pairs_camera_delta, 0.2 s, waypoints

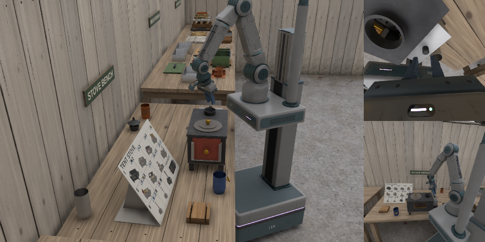R 157 -109 1887, 29 75 60, -61 -34 72, 28. Base. Camera 1625, -2 -90 -43

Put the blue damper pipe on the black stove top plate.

position x=-1 y=-3 z=-89 rotation rx=-0.1 ry=+0.1 rz=-0.3 grip=+40 | base forward=+0 left=+0 turn_left=+0.0
